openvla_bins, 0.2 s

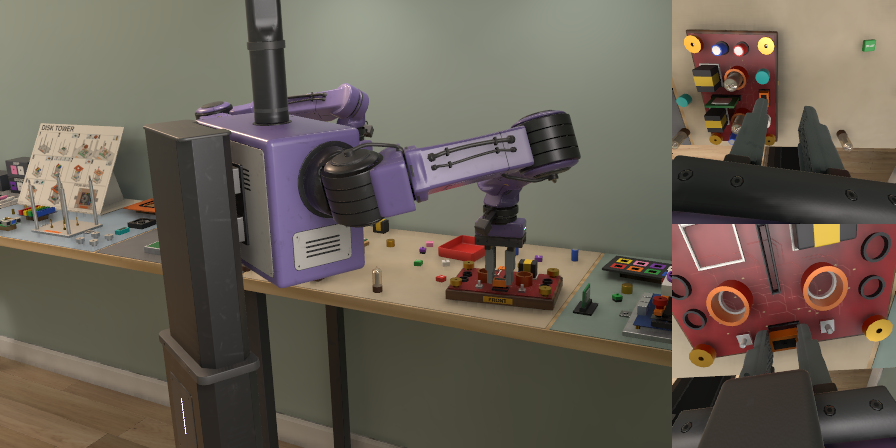R 337 109 1524, 6 96 27, 92 6 -40, 27. L 41 -78 1772, 5 96 28, 76 14 -63, 32. Base. Camera 600, -5 -96 -28

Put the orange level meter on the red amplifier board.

128 132 129 128 128 128 0 128 128 128 128 128 128 87 128 128 128
